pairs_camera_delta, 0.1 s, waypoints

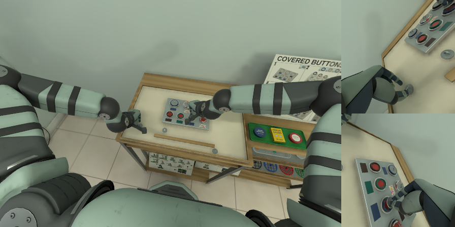R 106 5 666, 0 54 84, -25 -81 52, 0, tips 12 34 104, 14 44 105, 6 37 53, -9 36 47. L -157 46 661, 2 54 84, -9 84 -54, 7, tips 13 -25 104, 13 -53 105, 6 -36 62, -8 -34 55. Base. Head 10 57. Camera 624, 0 -54 -84

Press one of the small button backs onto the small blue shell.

R: position x=+0 y=-1 z=+0 rotation rx=+0.1 ry=+0.3 rz=+0.5 thumb thumb_x=+2 thumb_y=+10 thumb_z=-4 index index_x=+2 index_y=-11 index_z=-4 middle middle_x=+0 middle_y=+0 middle_z=+0 ring ring_x=+0 ring_y=+0 ring_z=+0 | L: position x=+0 y=+0 z=+0 grip=-1 thumb thumb_x=+0 thumb_y=-1 thumb_z=+0 index index_x=+2 index_y=-1 index_z=+1 middle middle_x=+0 middle_y=+0 middle_z=+0 ring ring_x=+0 ring_y=+0 ring_z=+0 | base forward=+0 left=+0 turn_left=+0.0 | head pan=+0.2 tilt=-0.6
